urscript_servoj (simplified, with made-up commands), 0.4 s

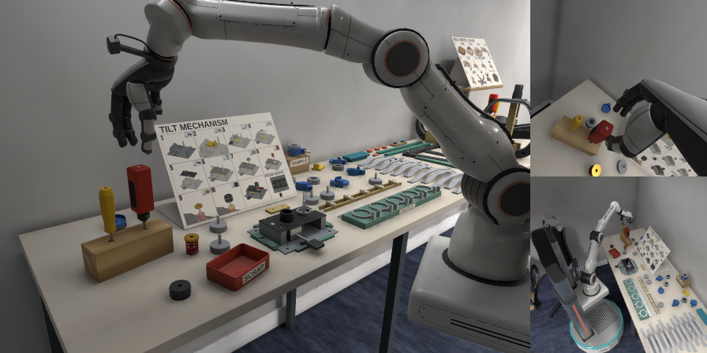R joints -29 38 48 -49 78 26, 777 307 287, 3 0 -100, 97 -24 3, 60, tips 21 26 176, 34 107 178, 9 107 178, -14 57 93, -31 56 84. Torso joints 428. Base. Camera 121 881 476, 47 -83 -31, -87 -50 1
servoj([-0.5049, 0.6602, 0.8328, -0.8629, 1.3635, 0.4526])
rq_move(143)
set_thumb([0.021, 0.026, 0.176])
set_index([0.034, 0.107, 0.178])
set_middle([0.009, 0.107, 0.178])
set_ring([-0.014, 0.057, 0.093])
set_little([-0.031, 0.056, 0.084])
set_torso([0.428])
set_base([0.000, 0.000, 0.0000])

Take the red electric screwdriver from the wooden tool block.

servoj([-0.4943, 0.6671, 0.8775, -0.8205, 1.3159, 0.4498])
set_index([0.033, 0.107, 0.178])
